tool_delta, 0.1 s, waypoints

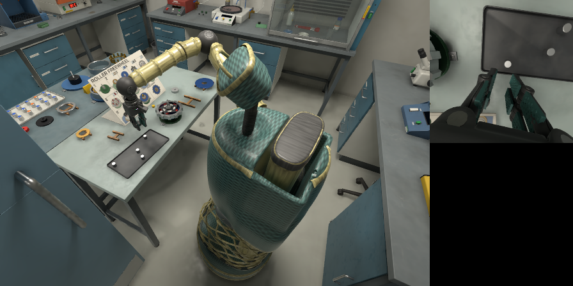R -393 747 816, 0 100 0, -66 0 -75, 28. Base. Camera 837, 1 74 68, 100 -2 0

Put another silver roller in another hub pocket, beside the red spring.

R502508523500500495500 B500500500
